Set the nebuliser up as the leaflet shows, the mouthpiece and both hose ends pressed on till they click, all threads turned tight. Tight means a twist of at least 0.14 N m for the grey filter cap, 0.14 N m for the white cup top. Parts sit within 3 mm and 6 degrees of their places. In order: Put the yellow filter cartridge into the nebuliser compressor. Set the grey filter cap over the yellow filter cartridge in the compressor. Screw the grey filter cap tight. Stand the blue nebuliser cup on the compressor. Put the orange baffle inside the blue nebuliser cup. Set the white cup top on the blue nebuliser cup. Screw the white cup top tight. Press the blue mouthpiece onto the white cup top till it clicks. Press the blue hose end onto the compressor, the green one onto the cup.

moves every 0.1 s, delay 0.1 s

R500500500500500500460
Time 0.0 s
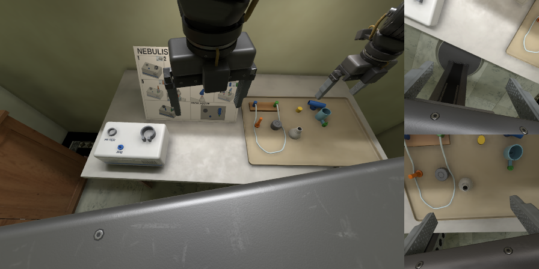C561 R609597339500600500599500516110e645519291 L505564300500600500599500516110e442484298 E491561

R498505500502499500460
R495514500506497501460
R493525500510495502460
R490533500513493503473
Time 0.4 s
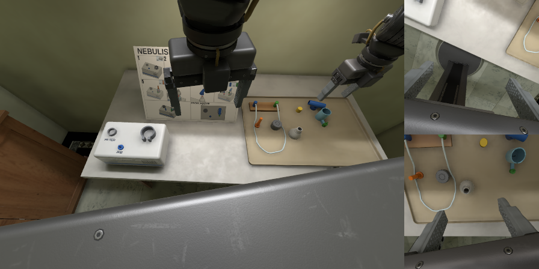C561 R608600339499600505598500518070e646521290 L505564301500600500599500516110e443484298 E491561

R487541500515491504500e518541483
R484546501518489505500e519551478
R484547501519489506500e519552472
R484546500519490507500e517545467
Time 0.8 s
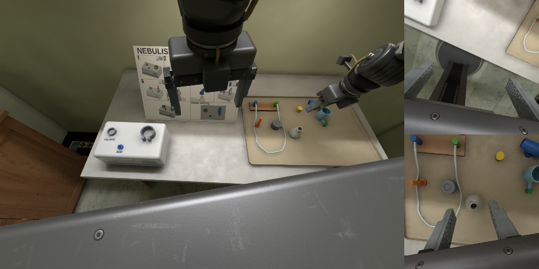C561 R602619339490596528595500532050e654541282 L505564301500600500599500516110e442484297 E491561

R486540499517491507500e512534467
R487534499514492506500
R489528499512493505500
R491524499510494505500
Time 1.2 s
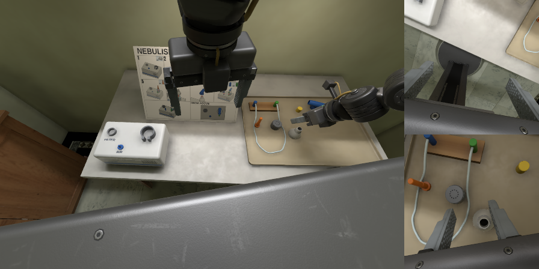C561 R597633339479587544590500543050e657551272 L505564301500600500599500516110e442484298 E491561

R495515500507497503500
R498507500
R500501500501499501500
R500500500
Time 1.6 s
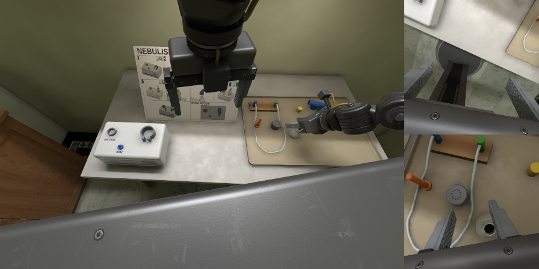C561 R596637339476584549589500545050e657553269 L505564301500600500599500516110e442484298 E491561

hold
R499499500 L500499499
R500495500e500495500 L500495500e500495500
R500488500e500489500 L499489500e500489500
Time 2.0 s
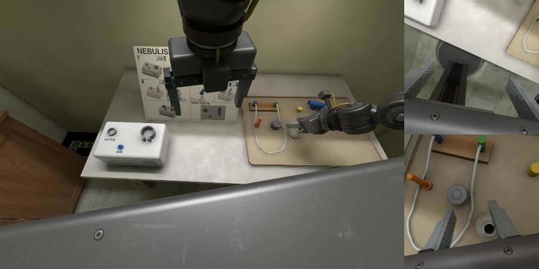C561 R596637339475584548589500546050e658553269 L505564300500600500599500516110e442484297 E491561

R500481500e500482500 L499481500e499481500
R499475499e500478499 L499475499e499476498
R499470500e500477498 L500470499e500473497
R500474499e500477499 L500473500e500475499
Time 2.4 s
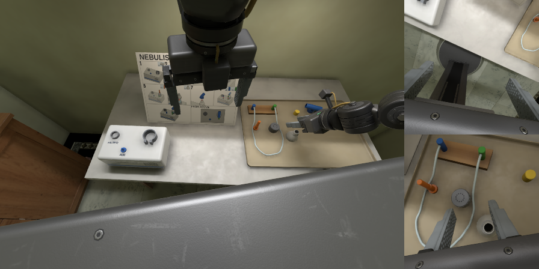C561 R596636339475584548589500546050e658553268 L505562300500600500599500516110e442483297 E491561

R500475500e500476500 L500475500e500476500
R500478500e500475501 L500478500e500477501
R499477500e500476501 L500478500e500477500
R500477500e500477500 L499478500e500477500
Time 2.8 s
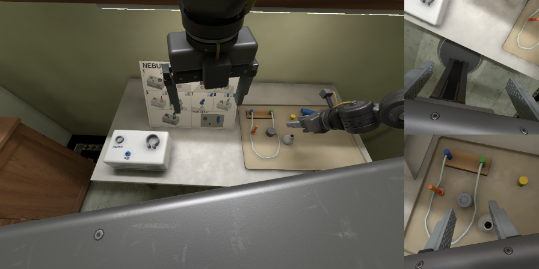C561 R596636339475584548589500546050e658555268 L505562300500600500599500516110e442484297 E491561

R500476500e500477500 L499476500e500476500
R500476500e500477500 L500476500e500477500
R499479500e500477501 L500479500e500479501
R500485499e499477503 L500485500e501482503
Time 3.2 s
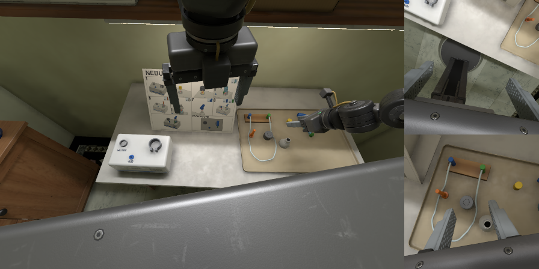C561 R596636339475584548589500546050e658553268 L505562301500600500599500516110e442483297 E491561

hold
hold
hold
L500498500
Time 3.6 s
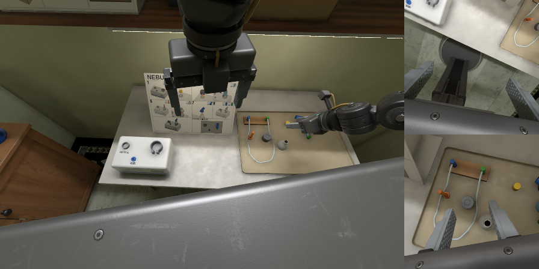C561 R596637339475584548589500546050e658553269 L505564300500600500599500516110e442484297 E491561

R499499500
R499499500
B500500503
B498500512
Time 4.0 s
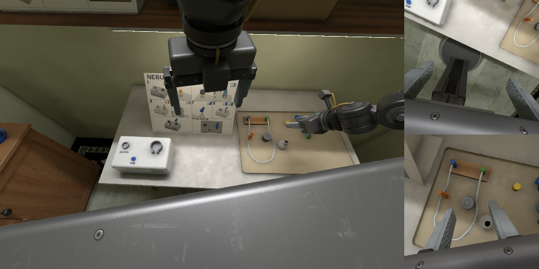C561 R596637339475584548589500546050e658553269 L505564301500600500599500516110e442484298 E491561

B496500526
R499499500 B494500539
R498499500 B493500551
R497499500 L497500499 B491500560
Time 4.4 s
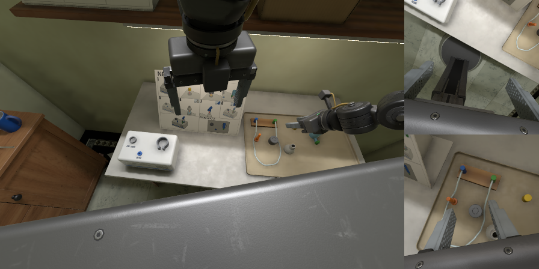C561 R596637339475584548589500546050e658553266 L505564301500600500599500516110e443484299 E491561

B490499569
R499499500 B489499574
B489499577
L499499499 B489499576
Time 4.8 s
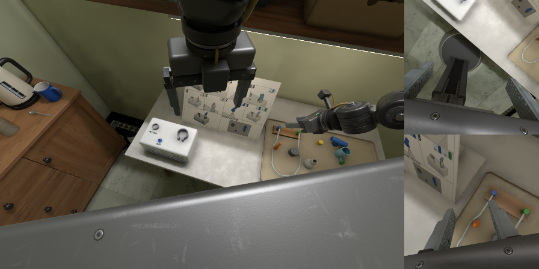C561 R595637339475584548589500546050e657553269 L505564300500600500599500516110e442484297 E491561

B489499575
R500500500 B490499571
L500500500 B491499564
B492499555
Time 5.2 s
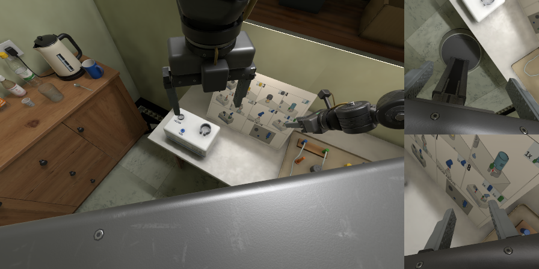C561 R595637340475584548589500546050e658553270 L505564300500600500599500516110e442484297 E491561

L501500500 B494499544
R501500499 B496500532
B497500519
R501500499 L501500500
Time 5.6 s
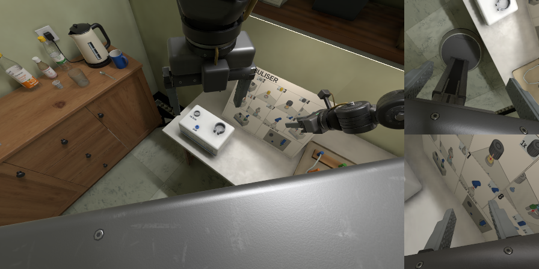C561 R596637339475584548589500546050e658553269 L505564300500600500599500516110e443484298 E491561

R502500499
hold
hold
hold
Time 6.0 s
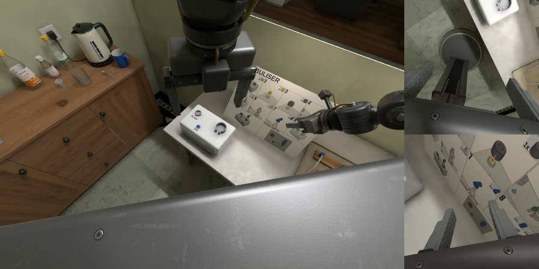C561 R596637339475584548589500546050e657553269 L505564300500600500599500516110e442484297 E491561

hold
L500500500
hold
hold
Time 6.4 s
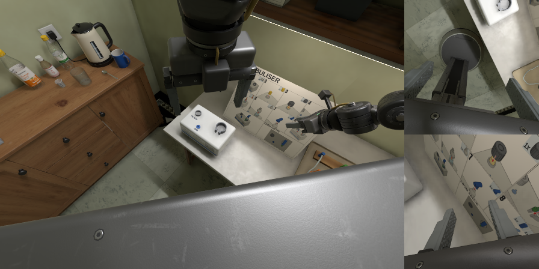C561 R596637339475584548589500546050e658553269 L505564301500600500599500516110e442484297 E491561

hold
hold
E494497
E474487
E446472
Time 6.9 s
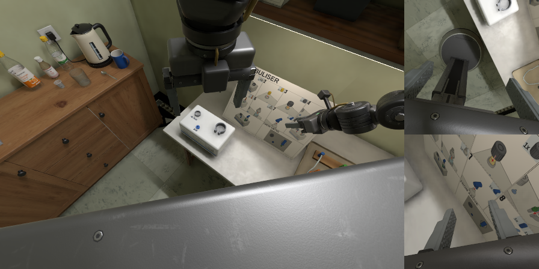C560 R595637340474584548588500547050e657553271 L504564300500600500599500517110e442484297 E490561

E424461
E422460
E442471
hold
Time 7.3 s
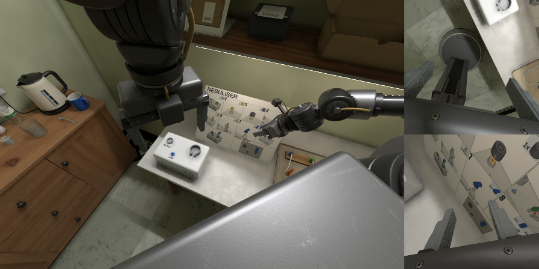C551 R557640362461584538569500572050e638556315 L483567296500600500588500547110e425487272 E472551

hold
hold
hold
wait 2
R508503498500502499500 L492504498500497500500e493498495
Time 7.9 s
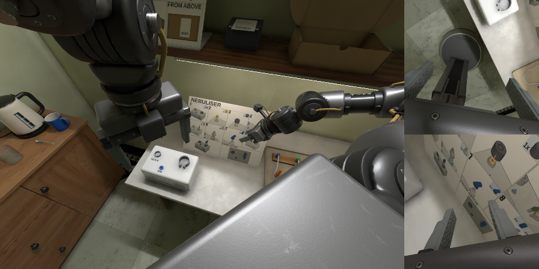C550 R551641364459584536566500575050e634556321 L480567294500600500586500551110e423487269 E469550

R517507496499505499500 L482508496500495500500e486496491
R526511493498508498500e511503482 L472512496500492500500e476500492
R530513490498511498500e511499481 L465513499500490500500e470506495
R537518485497515497500e512496480 L456516505500487500500e465512496
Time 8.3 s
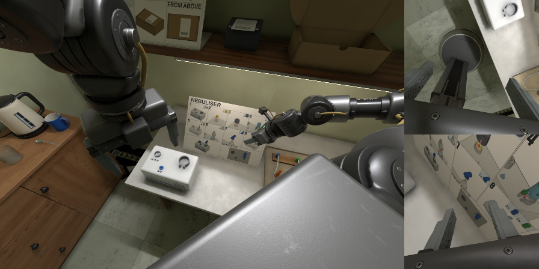C550 R559645362464585538573500568050e637558315 L471571294500600500581500559110e415488266 E469550

R541522481497518497500e512496478 L449519511500486500500
R549523477497519497500e514492473 L442521513500484500500
R556521475497520498500 L437523510500482500500
R561518474497519498500 L434524502500481500500
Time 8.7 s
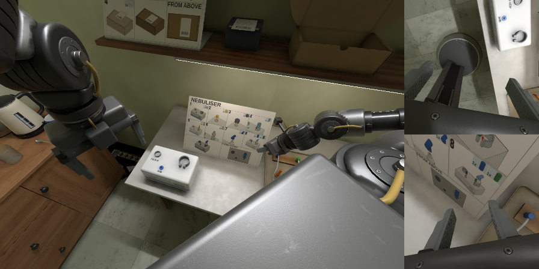C550 R578653353478588541588500548050e643555304 L449579298501600500566500575110e398495263 E469550

R563517475497519499500 L433525494500481501500
R565517478496518499500e512493460 L433525487500481501500e457513470
R566517482496517499500e509495465 L434526482500481501500e460510464
R567517487495516498500e506496474 L436525478501480500500e460513461
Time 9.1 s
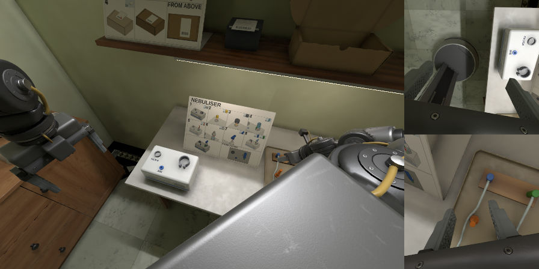C550 R604660344489591541597501524050e648552288 L422590294500600499544500590110e381501253 E469550

R566518491494515498500e503496484 L440525474501480500500
R563517497494514499500 L444525469500481500500
R559516501494513499500 L450524465500482501500
R553514503495511499500 L459521463500484501500
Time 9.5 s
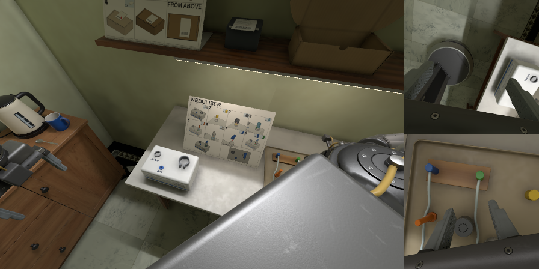C550 R629667342498594535600500505050e649551285 L400600283501600500519500598110e365510236 E469550

R548514504495510500500 L466519463500486501500
R541514504495508500500 L471516467499488500500e482515463
R536514504495507500500 L472515472499489500500
R528514504497506499500 L474513481500490500500
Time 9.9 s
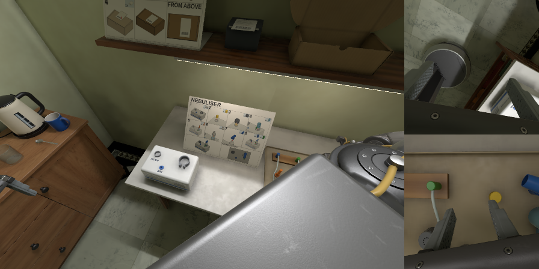C550 R646672344501596529600501493050e647553290 L387606270501600500501500600110e357517221 E469550

R523514503498505499500 L477512486500491501500
R515513501498503500500e497511510 L481509491500493501500
R510511501 L486506494500495500500
R504507500 L492503497
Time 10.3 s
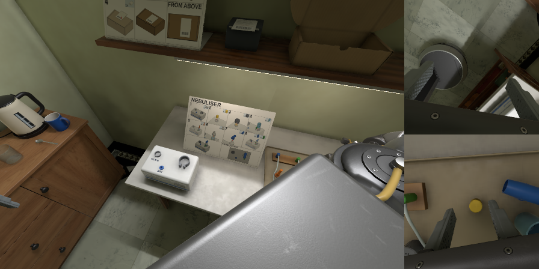C550 R653678344503597526599500489050e646556294 L380610265500600500491500600110e354522214 E469550

hold
R500500499 L499500500
hold
hold
R501505501e492493526
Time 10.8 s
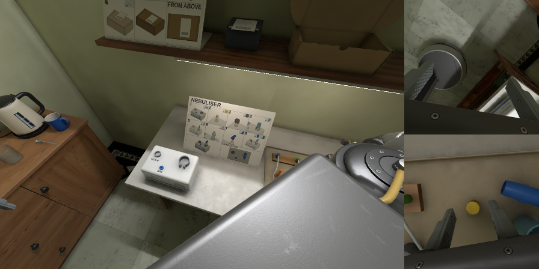C550 R653678344503597526599500489050e646557295 L379611265500600500491500600110e354522213 E469550

R501511500e486493541
R499514500e484498542
R500513501e487505528
R500508501e492505517
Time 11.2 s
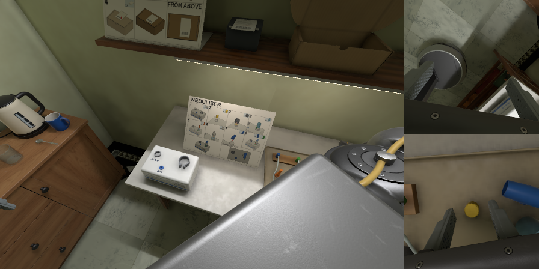C550 R654683344503597526599500489050e641556309 L379611265500600500491500600110e354522212 E469550

hold
hold
hold
hold
